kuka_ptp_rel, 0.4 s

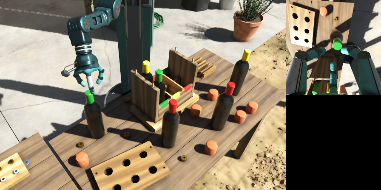R joints 18 53 56 22 -75 149, 672 -151 344, 0 2 -100, -97 -24 0, 50, tips 0 -33 153, 29 17 153, -29 17 153. Torso joints 788. Base. Camera 1401 60 1037, -70 0 -72, 0 100 0

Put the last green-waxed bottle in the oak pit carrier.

PTP_REL {A1 1.17, A2 0.03, A3 -2.37, A4 -0.73, A5 2.86, A6 -0.30}
